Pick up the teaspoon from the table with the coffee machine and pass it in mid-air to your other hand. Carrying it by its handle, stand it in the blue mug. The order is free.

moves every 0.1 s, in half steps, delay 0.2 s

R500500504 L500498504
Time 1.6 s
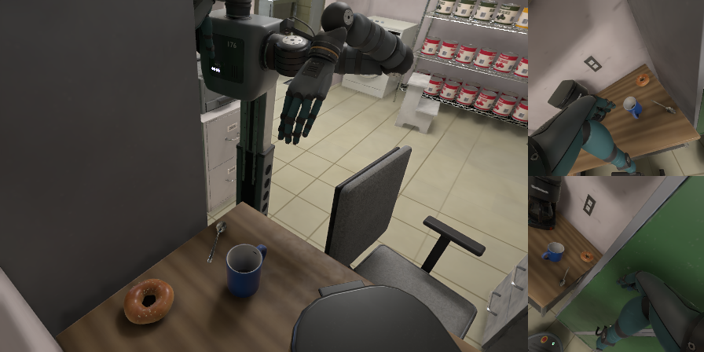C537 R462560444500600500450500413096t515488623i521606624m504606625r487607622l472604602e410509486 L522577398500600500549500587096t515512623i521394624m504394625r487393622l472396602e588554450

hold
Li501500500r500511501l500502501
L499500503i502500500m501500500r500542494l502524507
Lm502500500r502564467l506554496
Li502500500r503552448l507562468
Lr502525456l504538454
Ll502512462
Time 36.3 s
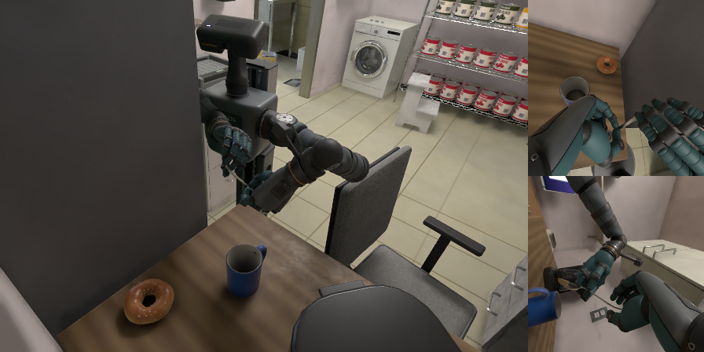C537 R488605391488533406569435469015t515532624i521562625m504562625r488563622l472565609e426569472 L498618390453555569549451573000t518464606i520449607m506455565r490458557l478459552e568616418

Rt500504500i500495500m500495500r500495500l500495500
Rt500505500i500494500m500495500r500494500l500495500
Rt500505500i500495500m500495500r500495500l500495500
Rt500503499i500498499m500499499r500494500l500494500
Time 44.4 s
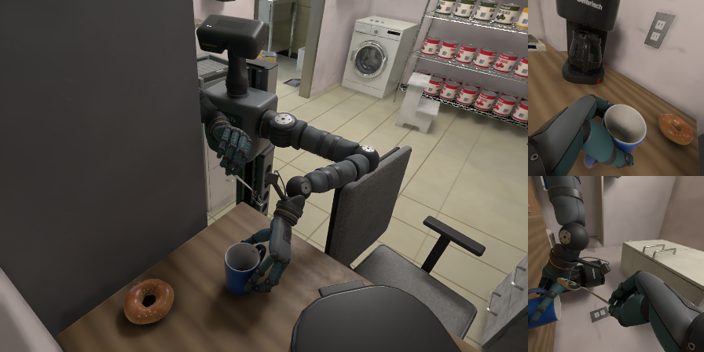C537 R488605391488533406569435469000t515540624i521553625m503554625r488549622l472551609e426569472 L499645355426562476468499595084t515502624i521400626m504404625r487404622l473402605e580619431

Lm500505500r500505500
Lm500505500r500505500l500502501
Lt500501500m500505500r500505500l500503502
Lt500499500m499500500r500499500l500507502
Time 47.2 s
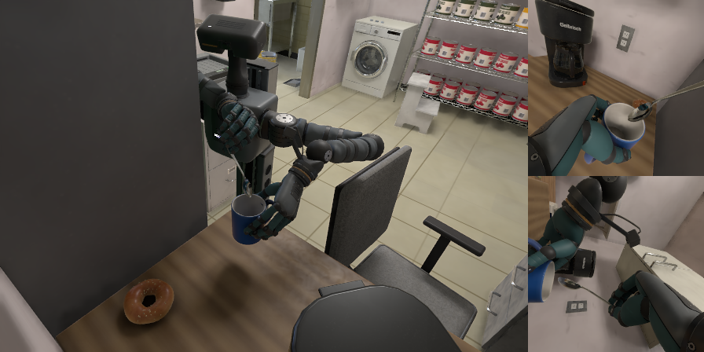C537 R488588387468518407580452463000t515540624i521553625m504554625r488549622l472551609e427568472 L500626377421562497495499600072t514494625i521404627m504409625r487410622l473409609e587616445

R505520509509486524500 L492462518500506500500t504466495
R505524507507488519500 L495454517498506501500
R504522505505490513500 L497452514497506499500
R503518503503494508500 L498458511500504500500
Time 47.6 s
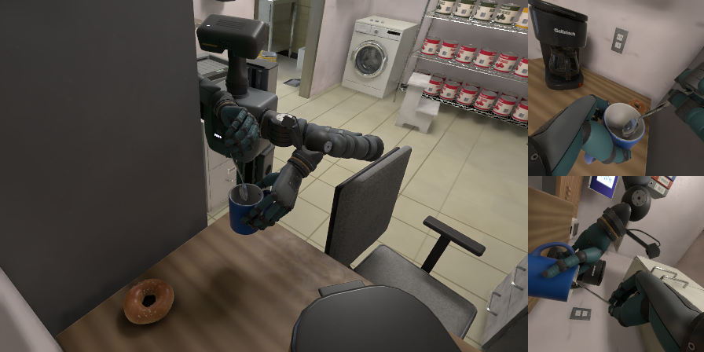C537 R489592388473519405590469469000t515540624i521553625m504554625r488549622l472551609e425568474 L499620380422562500499499600072t515494625i521404627m504409625r487410622l473409609e586616443

R501514504501496504500 L499468509500504500500
L498482507
R499500503
R499498503500500500500 L500498504
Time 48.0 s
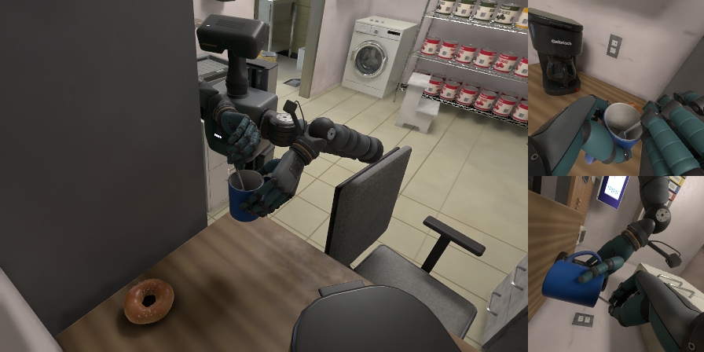C537 R490596388477519405593474472000t515540624i521553625m504554625r488549622l472551609e424569473 L499612382422562502502499600072t515494625i521404627m504409625r487410622l473409609e585616440

hold
Rt500510497i499493498m500495498
Rt500503499i500498499m500498499
Rt500499500i500501500m500501500r500501500l500501500
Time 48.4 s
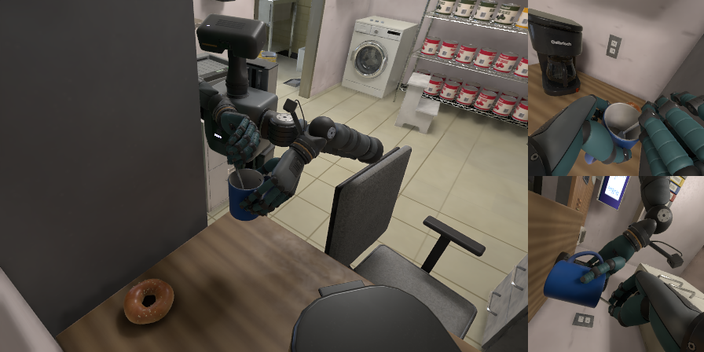C537 R490596388477519405593474472000t515540624i521553625m504554625r488549622l472551609e424569473 L498612382422562502502499600072t515494625i521404627m504409625r487410622l473409609e585616440

Rt500499500m500501500r500502500l500502500
Rt500499500i500502500m500502500r500503500l500503500
Rt500498500i500502500m500502500r500503500l500503500
Rt500494500i500507500m500506500r500507500l500506500
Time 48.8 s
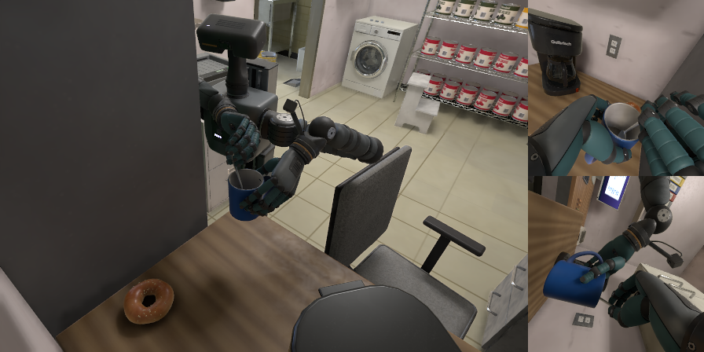C537 R490596388477519405593474472002t515538624i521554625m504555625r488550622l472552609e424569473 L498612382422562502502499600072t515494625i521404627m504409625r487410622l473409609e585616440

Rt500492500i500509500m500508500r500511500l500510500
Rr500508499l500508500
Rr500508500l500508500
Rr500505500l500505500
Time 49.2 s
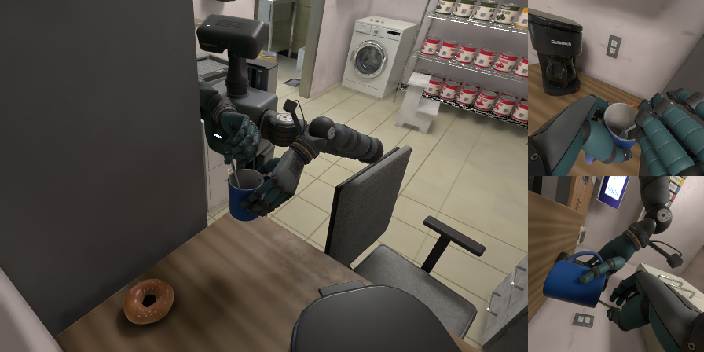C537 R490596388477519405593474472015t515532624i521562625m504562625r488559622l472560609e424569473 L498612382422562502502499600072t515494625i521404627m504409625r487410622l473409609e585616440

hold
R500498506t500497500i500502500m500502500r500503500l500504500
R502494516t500492500i500508500m500508500r500508500l500508500
R504486528497498499500t500491500i500509500m500509500r500509500l500509500
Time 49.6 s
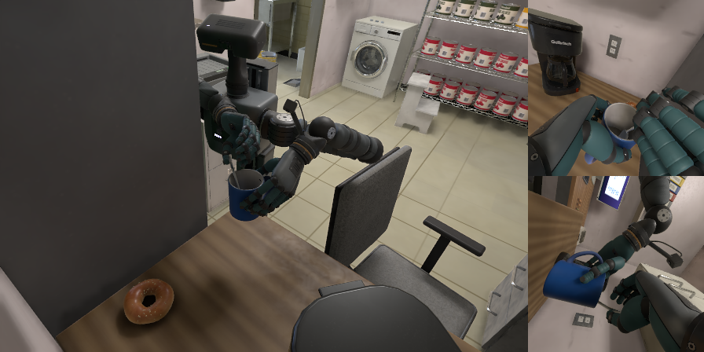C537 R490596388477519405593474472020t515530624i521564625m504564625r488565622l472567609e424569473 L498612382422562502502499600072t515494625i521404627m504409625r487410622l473409609e585616440

R505480543495496498500
R509476554495496498500e495482527
R511474558495496498500e498480530
R510474556497494497500e496482529 L501498502500498500500
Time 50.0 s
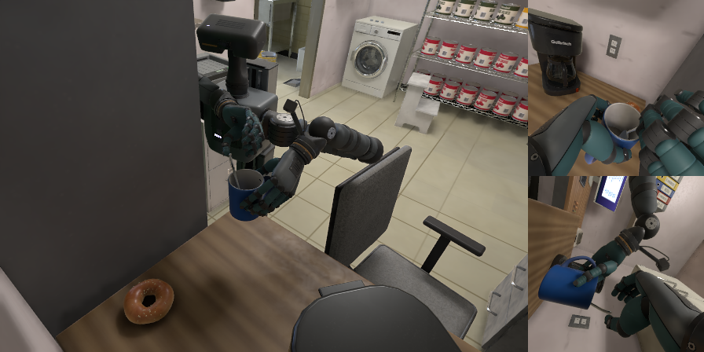C537 R491593395479517404593473475037t515521624i521573625m504573625r487574622l472576609e422567476 L498612382422562502502499600072t515494625i521404627m504409625r487410622l473409609e585616440

R506480545497496497500 L501506491500494500500
R506486534497498499500 L500516477500490500500
R503492520 L500528460500486500500
Rt500497500i500503500m500503500r500502500l500503500 L500538449500482500500
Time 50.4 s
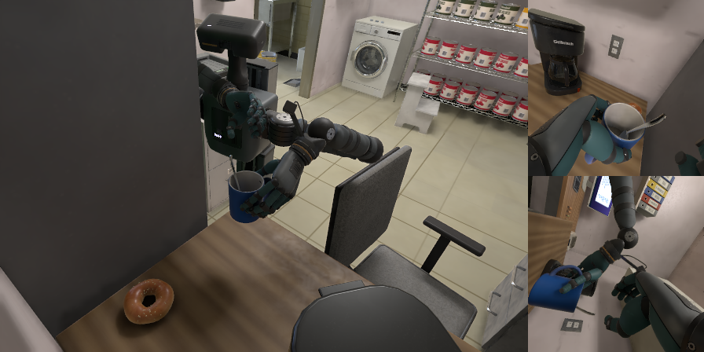C537 R494588405482515403593470478038t515520624i521574625m504573625r487574622l472576609e421563482 L499613381422562500499499600072t515494625i521404627m504409625r487410622l473409609e585616440

Rt500491500i500508500m500508500r500508500l500509500 L500548442500478500500
Rt500486500i500513500m500514500r500513500l500513500 L501552440500476500500
Rt500483500i500516500m500517500r500517500l501512499 L502558442500476500500
Rt500487500i500513500m500513500r500513500l501508498 L500562447499478498500
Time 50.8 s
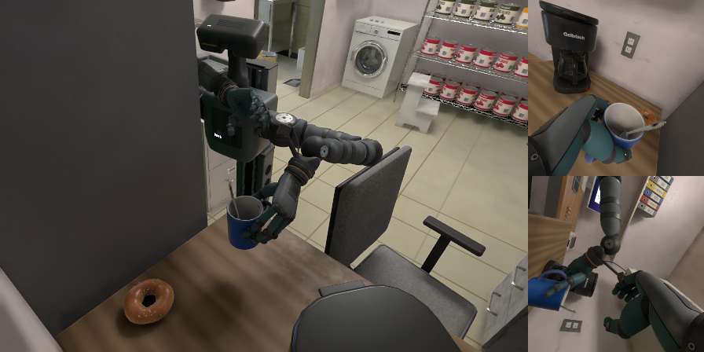C537 R494587407482515403593470478048t515515624i521579625m504579625r487579622l472582610e421562484 L499623368423562489485499599072t515494625i521404627m504409625r487410622l472409609e583616437

Rl500506498 L501564455499482498500
L501560468500486500500
L501546485500490500500
L499530498
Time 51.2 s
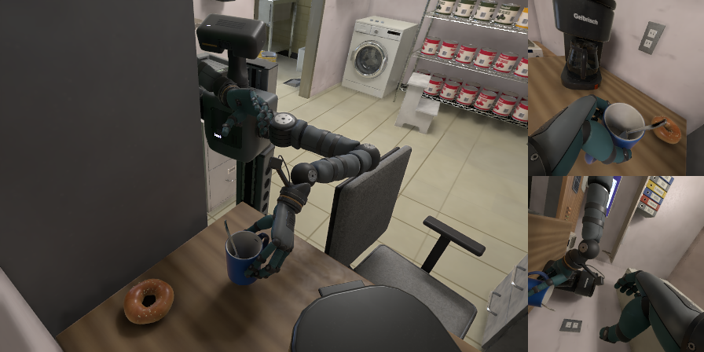C537 R494587406482515403593470478078t515500624i522594625m504594625r487594622l473593608e421562484 L499637356425563478471499596072t515494625i521404627m504409625r487410622l473409609e580618432

L500518504
L500512504
hold
L499502503
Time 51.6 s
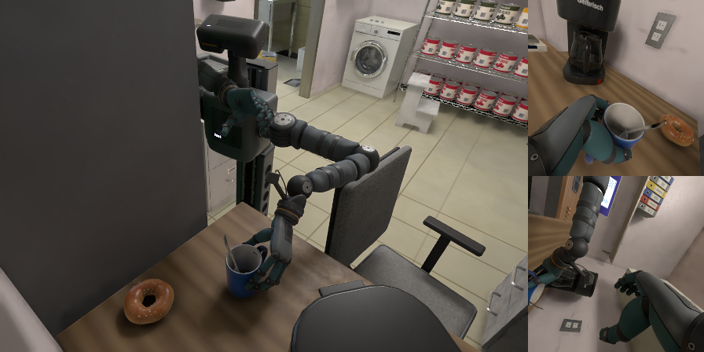C537 R494587407482515403593470478079t515500624i522594625m504594625r487594622l472595607e421562484 L499644354426563476468499595072t515494625i521404627m504409625r487410622l472409609e580618431

L499500503500500500500
hold
L501502502t501474497i500510501m500512499
Lt500491500i500503501m500504500
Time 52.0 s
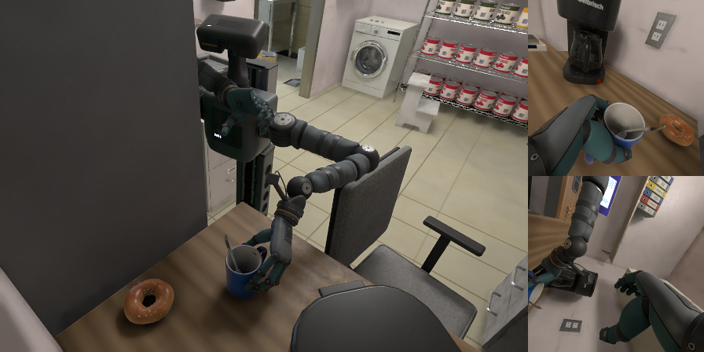C537 R494587407482515403593470478079t515500624i522594625m504594625r487594622l472595607e421562484 L499645354426562475468499595072t516494625i521404627m504409625r487410622l472409609e580618431

L501500502t500501500i500499500m500499500r500499500
Lt500501500i500498500m500499500r500498500
L499500503t500501500i500499500m500498500r500497500l500498499
Lt500501500m500497500r500497500l500497499
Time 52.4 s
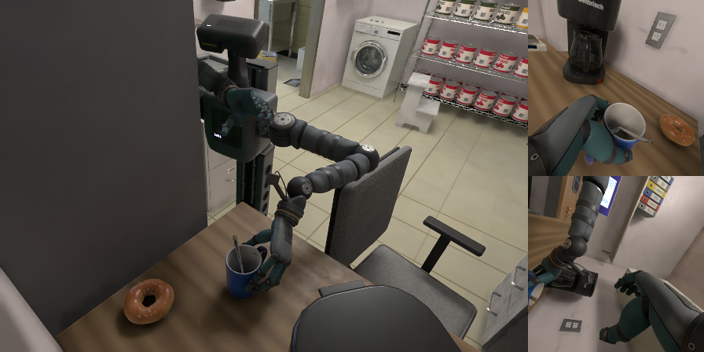C537 R494587407482515403593470478079t515500624i522594625m504594625r487594622l472595607e421562484 L499645354426562475468499595076t516497625i521402627m504408625r487410622l472409609e580618431

Lt499506500i500497499m500492500r500493500l500493497
Lt499510499i500495498m500492500r500491500l499490496
Li500494498
Lt500504500
Lt500502500i500497499m500498500r500497500l500497498
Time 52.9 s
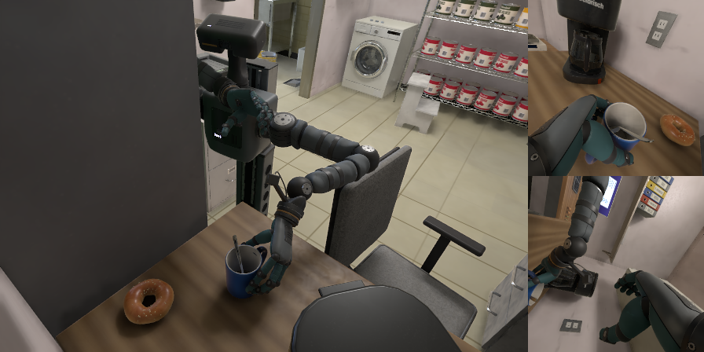C537 R494587406482515403593470478079t515500624i522594625m504594625r487594622l472595607e421562484 L499645354426563476468499595088t516503625i521400626m504401625r487402622l473404607e580618431

Lt500504499m500494500r500494500l500495497
Lt500504499m500495500r500495500
hold
hold
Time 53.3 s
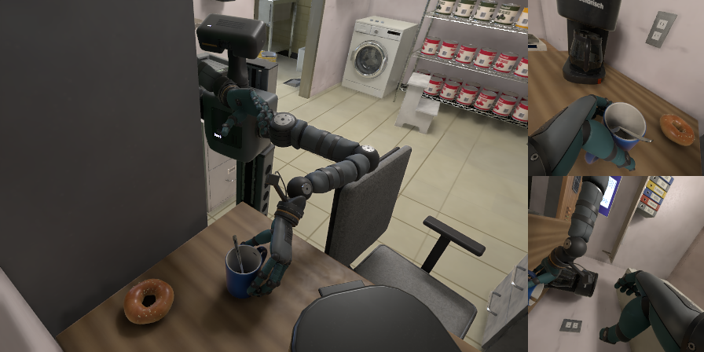C537 R494587407482515403593470478079t515500624i522594625m504594625r487594622l472595607e421562484 L499645354426562476468499595096t515510624i521395624m504396625r487394622l473400604e580618431

hold
L501496504
L514486508
L526470512
L543454518
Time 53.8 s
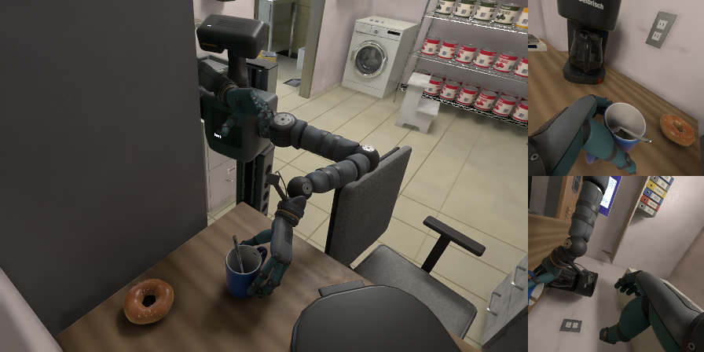C537 R494587407482515403593470478079t515500624i522594625m504594625r487594622l472595607e421562484 L500644354426563476468499595096t515512623i521395624m504394625r487393622l472398603e580618431

L557442522e525490546
L562436524e521494546
L560438523
L547450519
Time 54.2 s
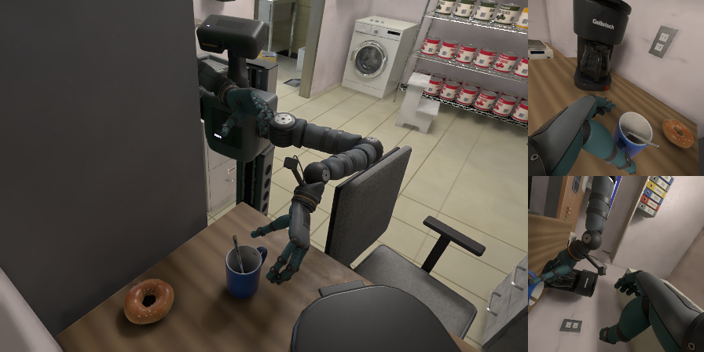C537 R494587407482515403593470478079t515500624i522594625m504594625r487594622l472595607e421562484 L510634358426562475468499595096t515512623i521395624m504394625r487393622l472398603e584616439

L533466514
L515482507
hold
L501498502
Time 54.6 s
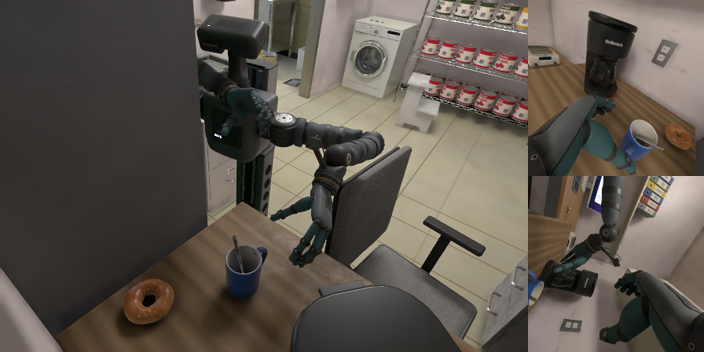C537 R494587407482515403593470478079t515500624i522594625m504594625r487594622l472595607e421563484 L520625361426562476468499595096t515512623i521395624m504394625r487393622l472398603e587615447

hold
hold
hold
hold
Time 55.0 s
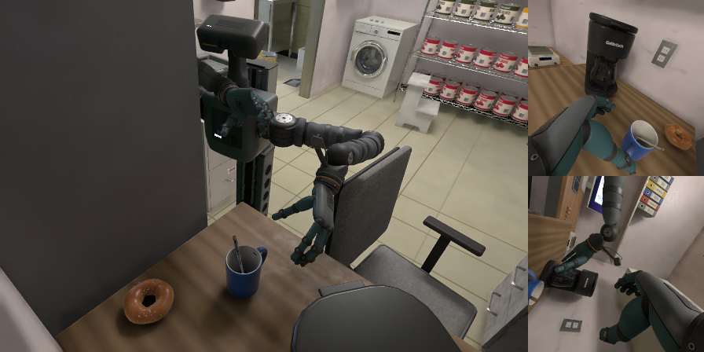C537 R494587407482515403593470478079t515500624i522594625m504594625r487594622l472595607e421563484 L520624361426562476468499595096t515512623i521395624m504394625r487393622l472398603e587615447

hold
hold
hold
hold
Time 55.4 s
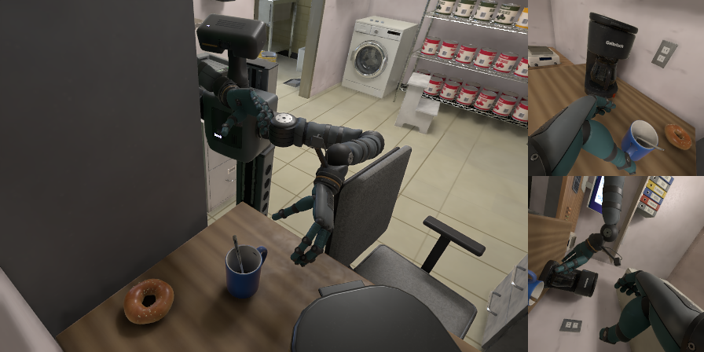C537 R494587407482515403593470478079t515500624i522594625m504594625r487594622l472595607e421563484 L520624361426562476468499595096t515512623i521395624m504394625r487393622l472398603e587615447

done
